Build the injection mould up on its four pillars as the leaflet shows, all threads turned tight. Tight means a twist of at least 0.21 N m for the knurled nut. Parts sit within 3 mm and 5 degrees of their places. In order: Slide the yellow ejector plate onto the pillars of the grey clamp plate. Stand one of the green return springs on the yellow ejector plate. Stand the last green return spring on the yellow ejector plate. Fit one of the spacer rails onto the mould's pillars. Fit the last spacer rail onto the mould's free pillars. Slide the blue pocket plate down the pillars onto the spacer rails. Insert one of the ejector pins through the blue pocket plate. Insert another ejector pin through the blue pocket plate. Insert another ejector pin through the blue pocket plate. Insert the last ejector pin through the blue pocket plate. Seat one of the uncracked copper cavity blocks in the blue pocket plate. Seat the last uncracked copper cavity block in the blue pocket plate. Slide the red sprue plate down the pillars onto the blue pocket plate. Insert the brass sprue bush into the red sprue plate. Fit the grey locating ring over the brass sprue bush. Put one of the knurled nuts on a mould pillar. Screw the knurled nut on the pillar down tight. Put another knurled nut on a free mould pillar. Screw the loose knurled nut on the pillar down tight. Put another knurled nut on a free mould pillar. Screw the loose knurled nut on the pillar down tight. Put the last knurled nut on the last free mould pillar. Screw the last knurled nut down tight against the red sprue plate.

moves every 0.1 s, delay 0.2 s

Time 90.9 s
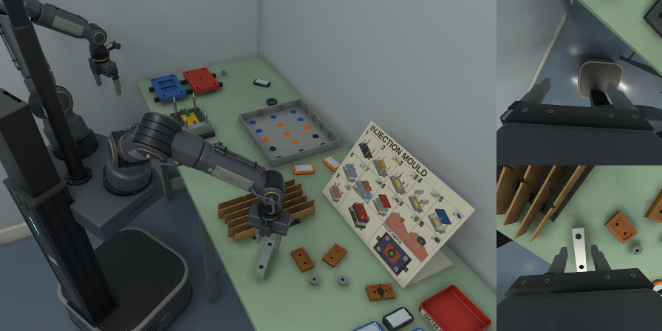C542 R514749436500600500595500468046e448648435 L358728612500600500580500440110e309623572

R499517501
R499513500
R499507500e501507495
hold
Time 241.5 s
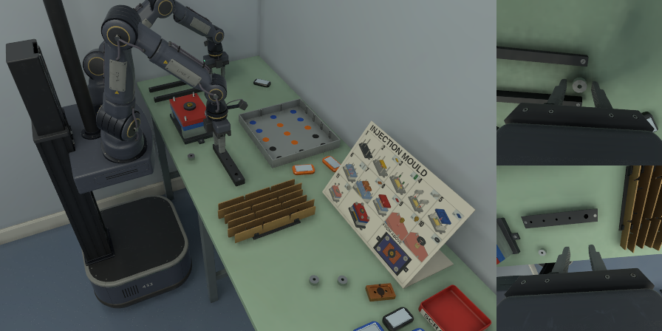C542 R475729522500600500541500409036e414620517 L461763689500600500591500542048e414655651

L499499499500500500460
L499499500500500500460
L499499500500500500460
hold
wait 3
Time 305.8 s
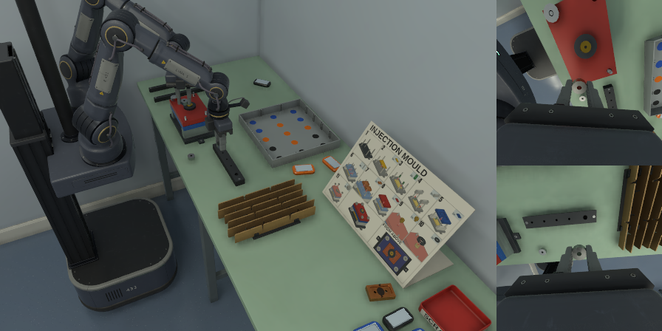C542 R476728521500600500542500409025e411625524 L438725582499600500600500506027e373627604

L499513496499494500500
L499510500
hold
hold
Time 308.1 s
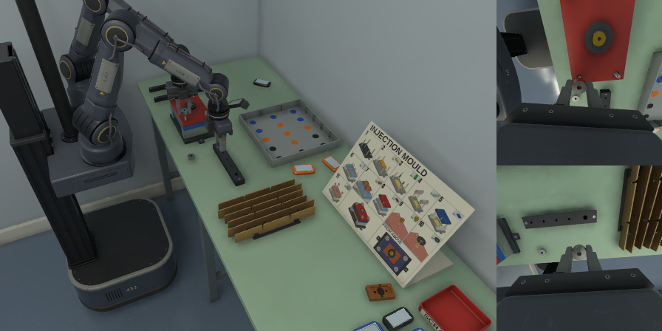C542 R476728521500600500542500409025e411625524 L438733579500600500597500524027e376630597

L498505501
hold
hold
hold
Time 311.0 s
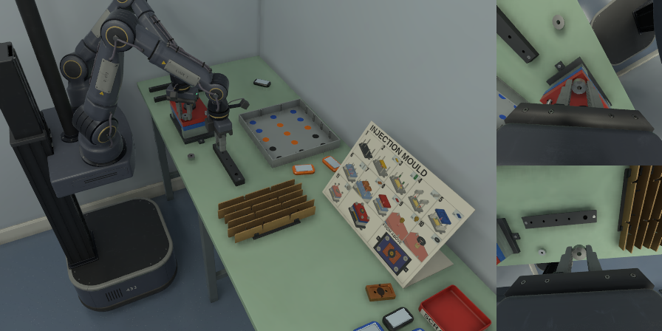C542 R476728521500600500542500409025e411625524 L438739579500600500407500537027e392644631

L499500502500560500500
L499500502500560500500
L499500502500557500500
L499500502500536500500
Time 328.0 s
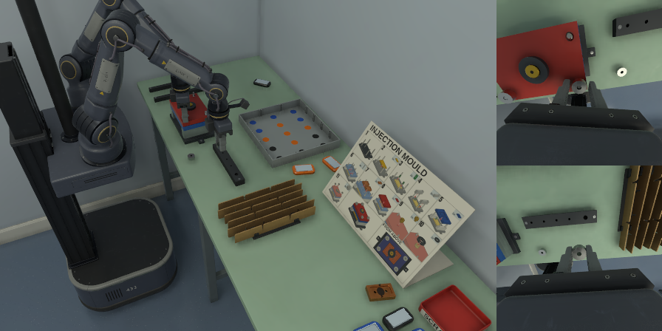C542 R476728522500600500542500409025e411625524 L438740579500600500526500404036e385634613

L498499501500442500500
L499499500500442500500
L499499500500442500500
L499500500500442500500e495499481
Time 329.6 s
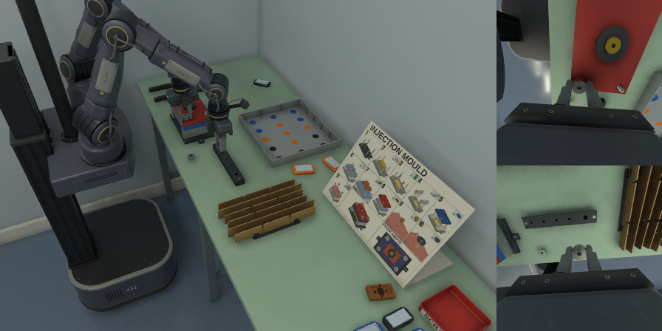C542 R476728521500600500542500409025e411625524 L438740579500600501593499536026e378632594

L498499501500559500500
L499499501500559500500
L499499501500559500500
L499499501500559501500
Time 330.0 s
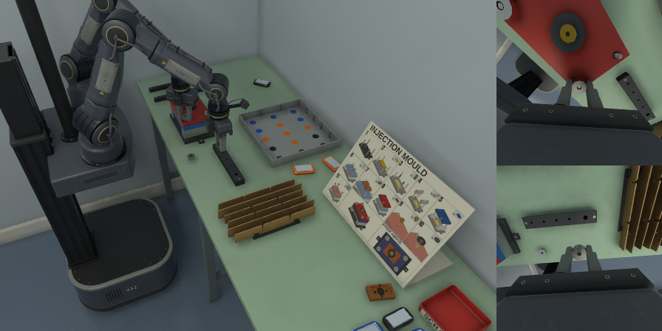C542 R476728522500600500542500409025e411625524 L438740579501600501589500455026e381632603

L499499501500558500500
L499499501500558500500
L499499501500559500500
L499499500500558500500
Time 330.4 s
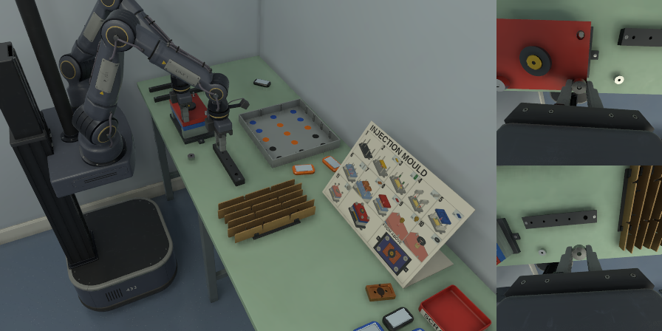C542 R476728522500600500542500409025e411625524 L438740579500600500525500403026e384634611

L499499500500559500500e509510522
L499499500500559500500
L499499500500558500500
L499499500499558500500
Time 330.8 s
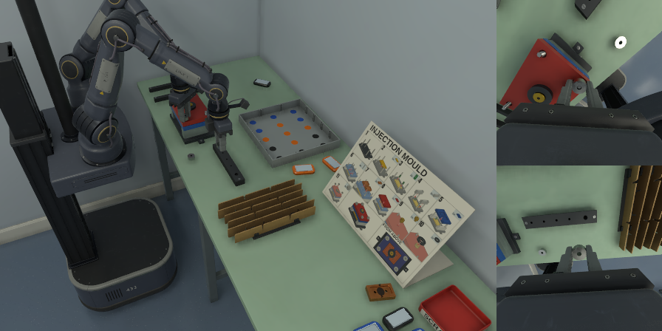C542 R476728522500600500542500409025e411625524 L438740579500600501444501417026e388637620

L499499500499558500500
L499499500500559500500
L499499500500559500500
L498499500500559500500
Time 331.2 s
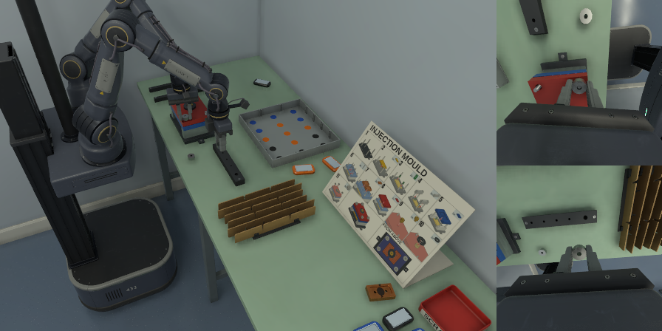C542 R476728522500600500542500409025e411625524 L438740579500600500401500487026e391641627

L498499500500558500500
L498499500500558500500
L498499500500558501500
L498499500500559501500
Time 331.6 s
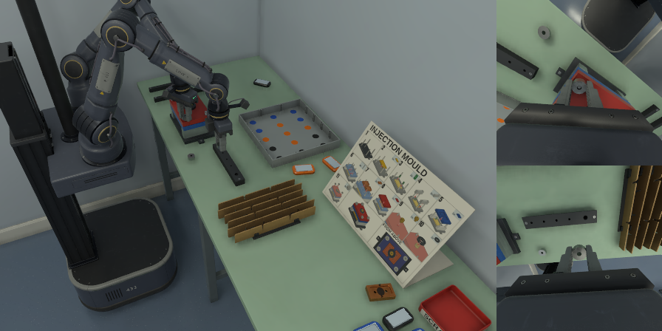C542 R476728522500600500542500409025e411625524 L438740579500600501424500565026e394646633

L498499500499559500500
L498499500499555500500e507517514
L498499501500536500500
hold
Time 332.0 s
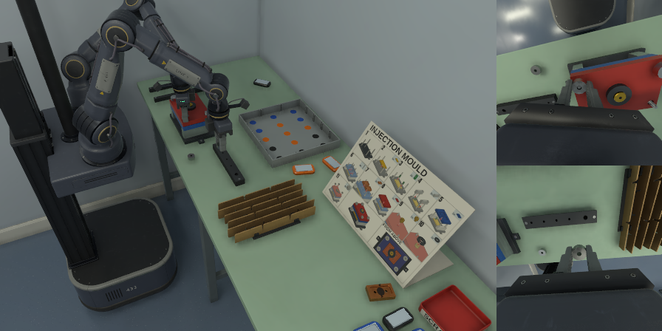C542 R476728521500600500542500409025e411625524 L438740579500600500497500600026e396651638

hold
L498499501500500500500
hold
L498499501500500501511
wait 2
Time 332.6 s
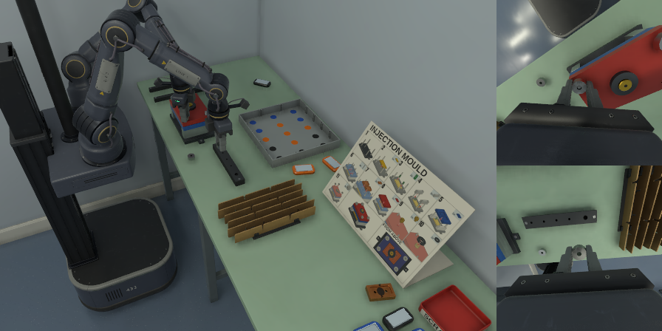C542 R476728521500600500542500409025e411625524 L438740579501600500520500598026e398654640

hold
L499500500500496500500
L499500500500476499500
L499499500500455499500
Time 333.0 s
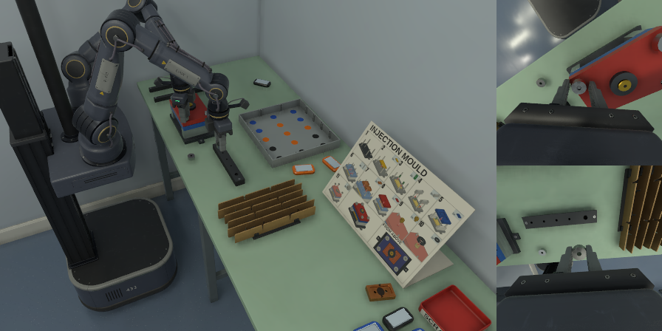C542 R476728522500600500542500409025e411625524 L438740579500600500520500598037e398654640

L498499500500444500500
L499499500500441500500
L499499500500442500500
L499499500500441500500
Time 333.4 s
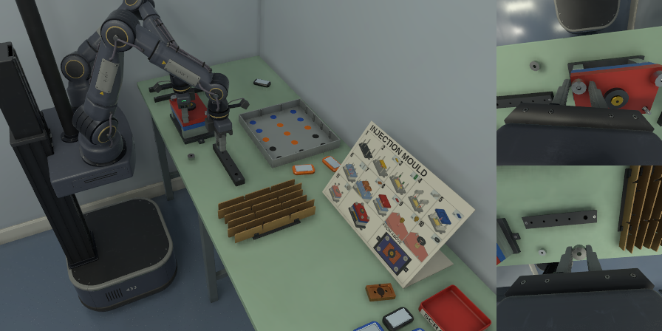C542 R476728522500600500542500409025e411625524 L438740579500600500467500594037e396650637

L499499501500441500500
L499499500500441500500e495490487
L499499500500442500500
L499500500500442500500
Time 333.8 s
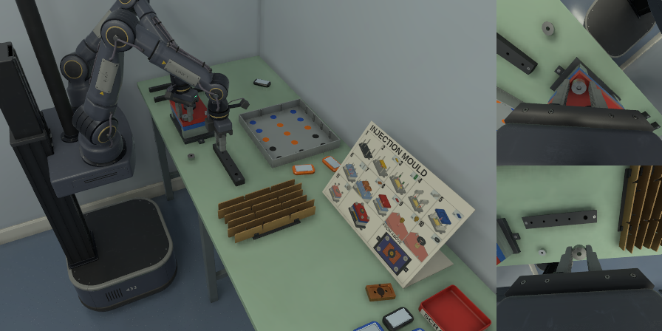C542 R476728522500600500542500409025e411625524 L438740579500600500407500537037e393644631

L499499500500442500500
L498499500501441500500
L499499500500441500500
L499500501500442500500
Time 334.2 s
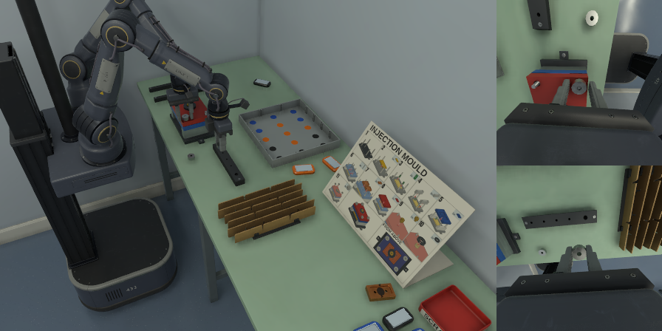C542 R476728522500600500542500409025e411625524 L438740579500600500410500456037e390640625

L499499501500441500500
L498499500500443500500
L499499500500442500500
L499499500500442500500
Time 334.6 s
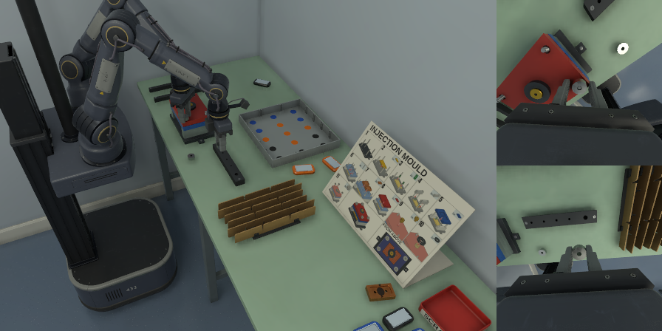C542 R476728522500600500542500409025e411625524 L438740579500600500474500403037e387636617

L499499500500441500500
L499499500500442500500
L499500501500441500500e495497482
L499500501500441500500
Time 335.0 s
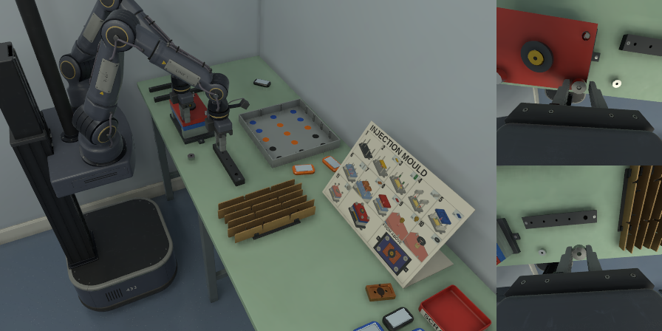C542 R476728522500600500542500409025e411625524 L438740579500600500555500416037e384633609

L498500501500441500500
L498499500501442500500
L499499500501443500500
L499499500500445500463
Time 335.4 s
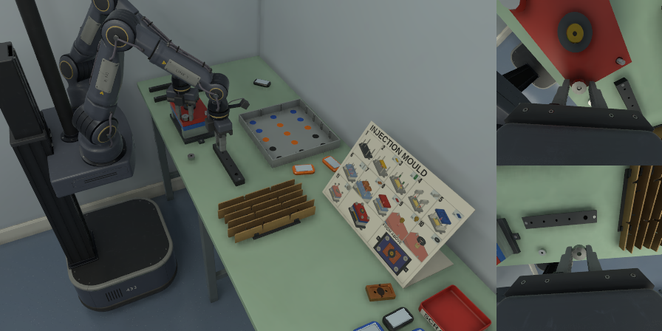C542 R476728522500600500542500409025e411625524 L438740579500600500599500486037e381632601

L499499501500464499500
hold
L499500500500498500500
hold
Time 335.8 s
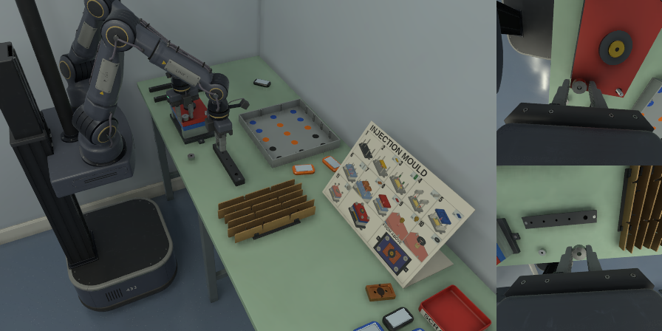C542 R476728521500600500542500409025e411625524 L438740579500600500584500554037e378632593

hold
L498500500500505500500
L498500500500525500500
L498500500500547500500
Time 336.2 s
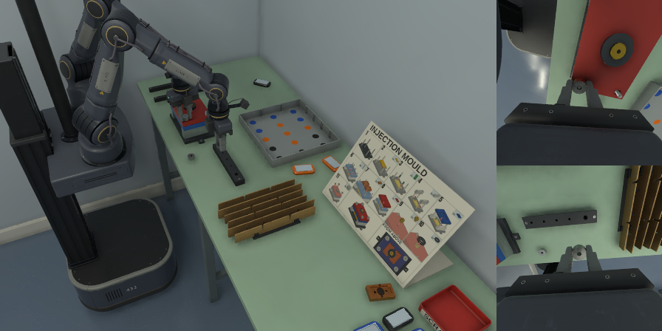C542 R476728522500600500542500409025e411625524 L438740579500600500583500556025e378632592

L498500501500560500500
L498500501500561500500
L498500501500562500500
L499500501500562500500
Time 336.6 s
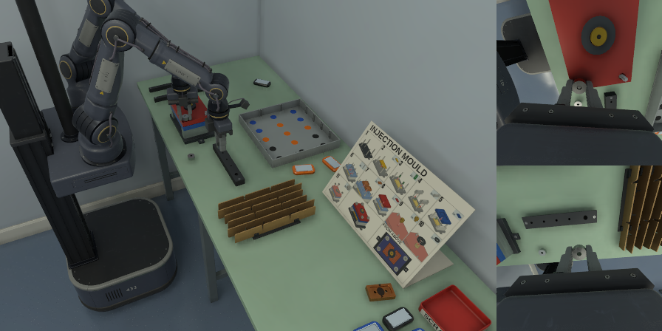C542 R476728522500600500542500409025e411625524 L438740579500600501600500504025e380632598

L499500501499562500500e510505527
L499500501499562500500
L499500500500561500500
L499500500500560500500
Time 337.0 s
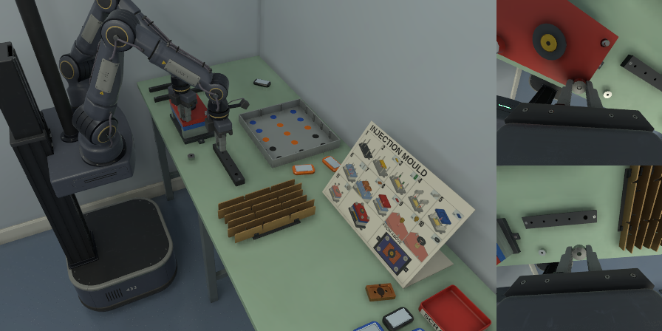C542 R476728521500600500542500409025e411625524 L438740579500600501567500426025e383633608

L499500500500562500500
L499500500500562500500
L499500500500561501500
L499500500500562501500
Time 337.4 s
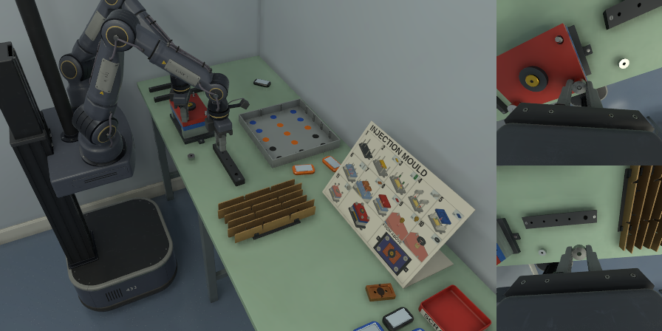C542 R476728522500600500542500409025e411625524 L438740579500600501485501401025e386636617

L499500500500561500500
L499500500499562500500
L499500500499562500500
L499500500500558500500
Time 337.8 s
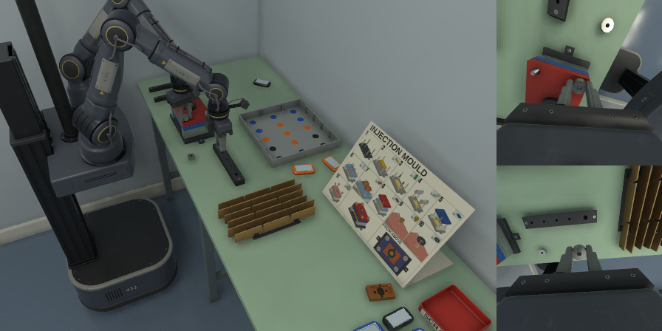C542 R476728522500600500542500409025e411625524 L438740579500600501415501448025e390639624

L498500500500537500500
L498500500500516500500
hold
hold
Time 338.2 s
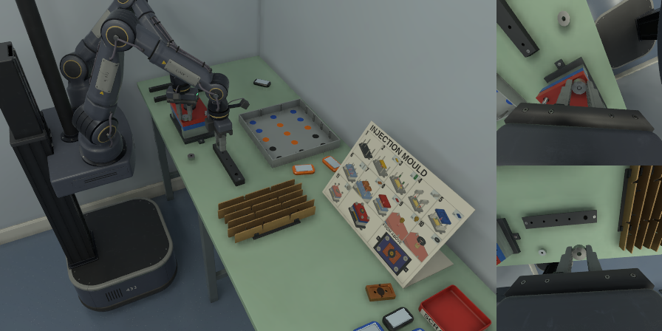C542 R476728522500600500542500409025e411625524 L438740579500600500402500519027e392643630

L498500500500510500500
L498500500500518500500
L498500501500515501500
Le503505505
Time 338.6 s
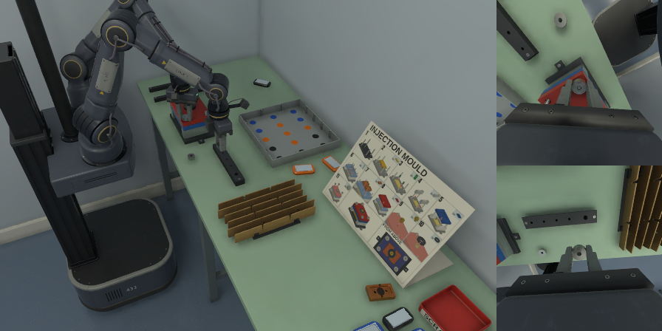C542 R476728522500600500542500409025e411625524 L438740579501600500403500526027e392643630

hold
hold
L499500501500523500500
L499500501500545500500
